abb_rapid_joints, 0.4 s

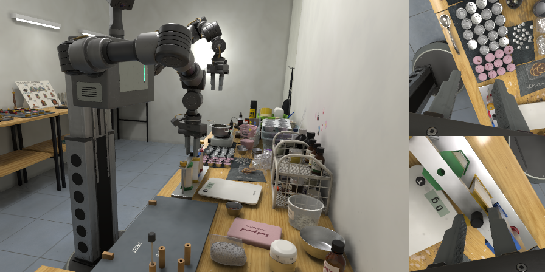R joints 98 7 -115 111 -65 -1 118, 431 -66 139, 0 0 -100, -96 27 0, 28. L joints 146 48 -131 129 -72 29 -132, 401 349 370, 0 0 -100, 92 -40 0, 40. Torso joints 757. Base. Camera 803 -1037 461, -31 92 -24, 95 32 4
T_ROB_R: MoveAbsJ [98.2,6.9,-114.8,111.2,-64.8,-0.8,118.2], vmax, fine, tool0;
T_ROB_R: g_MoveTo 28.2;
T_ROB_L: MoveAbsJ [145.7,48.4,-130.9,128.6,-72.4,29.5,-131.8], vmax, fine, tool0;
T_ROB_L: g_MoveTo 40.0;
Set_torso [757.4];
Set_base [0.0,0.0,0.0];

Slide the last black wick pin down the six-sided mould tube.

T_ROB_R: MoveAbsJ [100.1,7.3,-113.5,112.4,-65.7,1.0,119.1], vmax, fine, tool0;
T_ROB_R: g_MoveTo 28.6;
T_ROB_L: MoveAbsJ [145.7,48.5,-130.9,128.7,-72.4,29.4,-131.8], vmax, fine, tool0;
